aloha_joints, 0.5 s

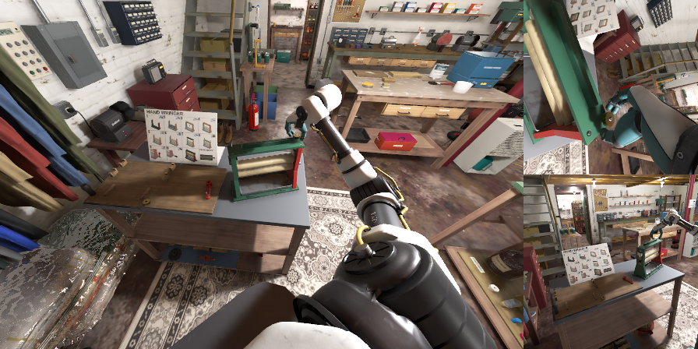R joints 29 56 97 47 -82 -10, 509 -540 269, 4 -29 -96, 99 16 0, 37, tips 15 21 124, 23 73 125, 7 73 126, -10 40 66, -22 39 59. Torso joints 346. Base. Head -35 43. Camera 77 -53 674, 57 -41 -71, -57 -82 2
[0.503, 0.983, 1.700, 0.823, -1.439, -0.182, 0.39, 0.015, 0.021, 0.124, 0.023, 0.073, 0.125, 0.007, 0.073, 0.126, -0.010, 0.040, 0.066, -0.022, 0.039, 0.059, 0.346, 0.000, 0.000, 0.000, -0.607, 0.758]

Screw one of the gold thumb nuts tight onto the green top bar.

[0.508, 0.982, 1.693, 0.823, -1.439, -0.188, 0.18, 0.015, 0.029, 0.124, 0.024, 0.065, 0.125, 0.006, 0.064, 0.125, -0.010, 0.040, 0.066, -0.021, 0.039, 0.059, 0.346, 0.000, 0.000, 0.000, -0.606, 0.759]
